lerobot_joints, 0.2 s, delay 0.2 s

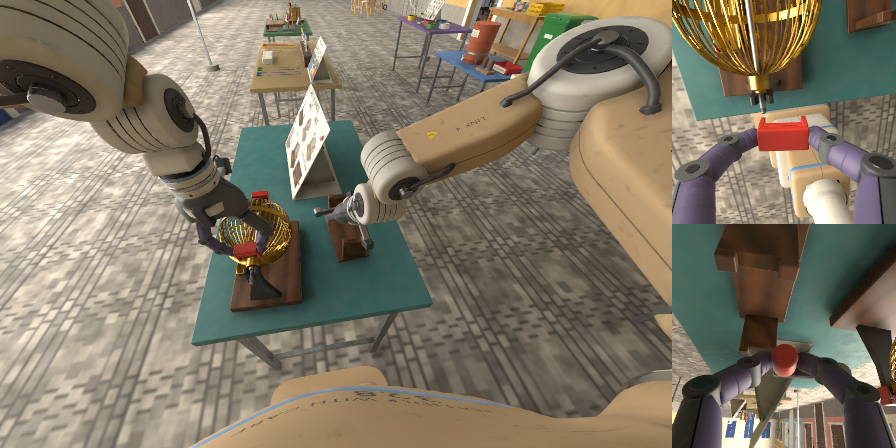R joints 107 9 -119 107 -56 -32 83, 494 -92 163, 63 12 -77, -20 98 0, 16, tips 0 -16 146, 0 17 146. L joints 122 17 -102 108 -71 27 -90, 351 111 260, -1 -11 -99, -6 -99 11, 36, tips 0 26 145, 0 -26 146. Torso joints 507. Base. Camera 99 -12 593, 64 -10 -76, -16 -99 0
{"right_j1.pos": 107.3, "right_j2.pos": 9.3, "right_j3.pos": -119.0, "right_j4.pos": 107.0, "right_j5.pos": -56.4, "right_j6.pos": -32.1, "right_j7.pos": 83.3, "right_grip.pos": 13, "right_thumb_x.pos": 0.0, "right_thumb_y.pos": -16.0, "right_thumb_z.pos": 145.7, "right_index_x.pos": 0.0, "right_index_y.pos": 16.5, "right_index_z.pos": 146.1, "left_j1.pos": 122.0, "left_j2.pos": 17.3, "left_j3.pos": -102.5, "left_j4.pos": 108.0, "left_j5.pos": -70.6, "left_j6.pos": 27.2, "left_j7.pos": -90.0, "left_grip.pos": 29, "left_thumb_x.pos": 0.0, "left_thumb_y.pos": 26.1, "left_thumb_z.pos": 145.2, "left_index_x.pos": 0.0, "left_index_y.pos": -26.5, "left_index_z.pos": 146.0, "t1.pos": 506.9, "forward.pos": 0.0, "left.pos": 0.0, "turn_left.pos": 0.0}

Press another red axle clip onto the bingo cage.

{"right_j1.pos": 107.2, "right_j2.pos": 9.3, "right_j3.pos": -119.0, "right_j4.pos": 107.0, "right_j5.pos": -56.3, "right_j6.pos": -32.2, "right_j7.pos": 83.3, "right_grip.pos": 1, "right_thumb_x.pos": 0.0, "right_thumb_y.pos": -3.1, "right_thumb_z.pos": 140.3, "right_index_x.pos": 0.0, "right_index_y.pos": -3.5, "right_index_z.pos": 137.9, "left_j1.pos": 120.1, "left_j2.pos": 15.8, "left_j3.pos": -105.6, "left_j4.pos": 107.1, "left_j5.pos": -70.6, "left_j6.pos": 24.8, "left_j7.pos": -90.2, "left_grip.pos": 17, "left_thumb_x.pos": 0.0, "left_thumb_y.pos": -2.7, "left_thumb_z.pos": 132.8, "left_index_x.pos": 0.0, "left_index_y.pos": 15.5, "left_index_z.pos": 124.5, "t1.pos": 507.2, "forward.pos": 0.0, "left.pos": 0.0, "turn_left.pos": 0.0}
